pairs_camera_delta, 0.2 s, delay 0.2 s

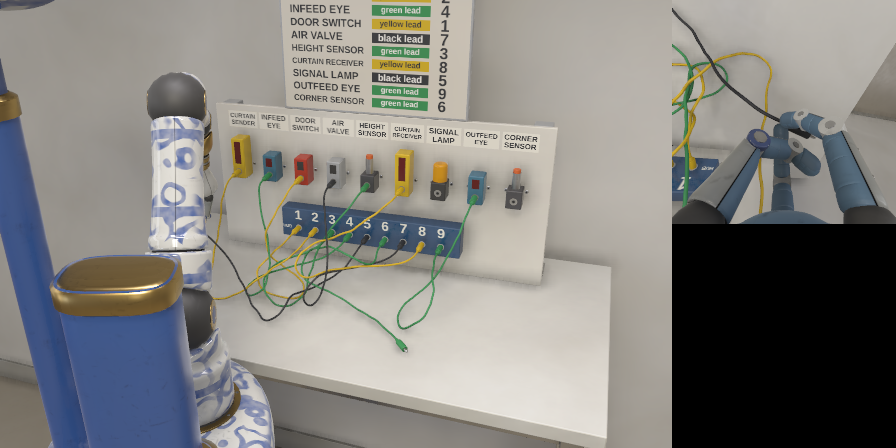R -309 10 1535, -6 89 46, -79 -32 52, 12, tips 0 28 100, 7 0 141, -8 0 141. Base. Camera 781, -2 -91 -41

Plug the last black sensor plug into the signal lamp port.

position x=+0 y=+0 z=-1 grip=-1 thumb thumb_x=+0 thumb_y=+0 thumb_z=+0 index index_x=-14 index_y=-1 index_z=-8 middle middle_x=+14 middle_y=-2 middle_z=-8 | base forward=-30 left=-87 turn_left=-0.1
